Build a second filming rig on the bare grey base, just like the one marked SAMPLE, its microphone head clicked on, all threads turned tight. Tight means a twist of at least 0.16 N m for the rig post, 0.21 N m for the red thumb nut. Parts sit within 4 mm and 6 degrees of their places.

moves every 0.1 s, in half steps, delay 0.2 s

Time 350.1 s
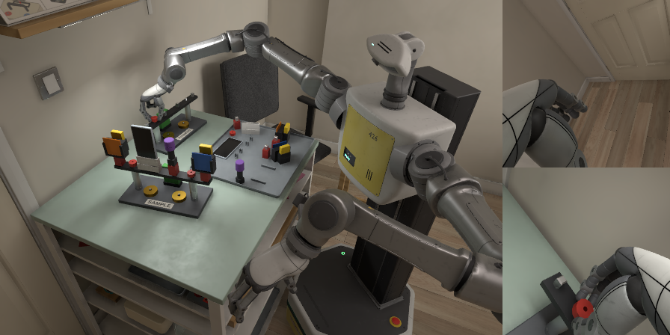C538 R401687573500600500400500505019t516533633i526568635m507569634r489544569e506617601 L507664355500600500593500538104t509510633i525388635m506387635r489387631e613631333

R503496499500552500500t503530488i498484495m499486494r500500497
R501496498500582500500t502527489i498486495m499487495r500501497
R501496498502602501500t502524492i498487496m500489496r500501497
R500496500503610499500t501521493i498489497m500491497r500501497e437482406
R502496501503614499500t501518494i498491497r500501497
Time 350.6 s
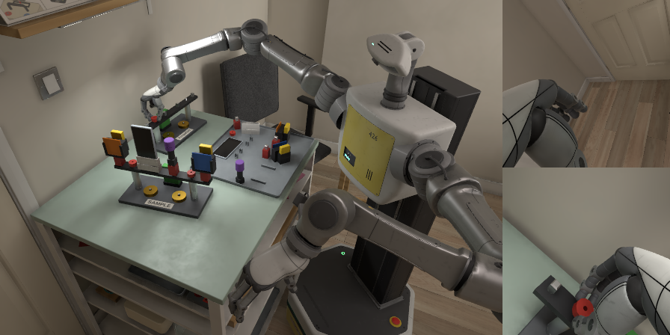C538 R401687573500600499411501546019t516534634i526568635m506569635r489544564e500612593 L507663355500600500593500538104t509510633i525388635m506387635r489387631e613631333

R503496499503614499500t501514496i498494498m500494498r500501499
R504496502503614499500t500505499i499498499m500498499r500500501
R504496502503606499500t500501500i501500500m500501500r500499502
R505498498501566498500t500501500i501501500
R505498498501516498500t500501499i500501500m500501500
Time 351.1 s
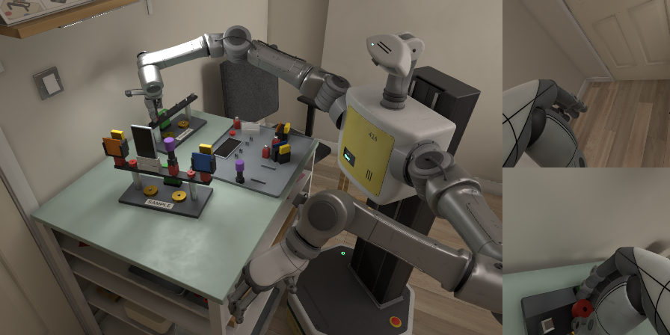C538 R400687573499600499494501600021t515531634i526568635m507569635r489545562e484617567 L507664355500600500593500538104t509510633i525388635m506387635r489387631e613631333

R504498500501458498500i499501500m500501500
R504498502500412500500t500498500i500503500m500503500
R506498501500392500500t499495500i500506500m500505500r500500502
R504498500500388500500t499495500i500505500r500499505e561470593
R503498499499386502500m500501500r500499506
